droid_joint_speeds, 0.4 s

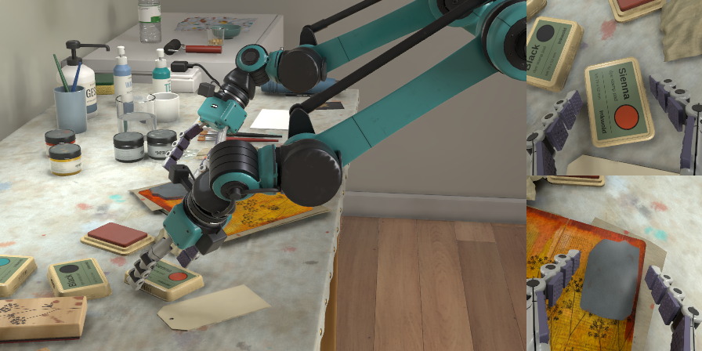R joints 16 55 117 40 68 -66, 822 -245 52, 53 47 -71, 67 -74 0, 87. L joints 5 52 122 30 63 -52, 813 130 21, 48 -40 -78, -64 -77 0, 90. Torso joints 97. Camera 608 1341 608, 4 -94 -34, -100 -4 -1

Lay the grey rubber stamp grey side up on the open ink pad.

[0.00, 0.00, 0.00, 0.00, 0.00, 0.00, 0.25, -0.18, -0.15, -0.11, -0.09, -0.08, 0.19, 0.57, 0.000]
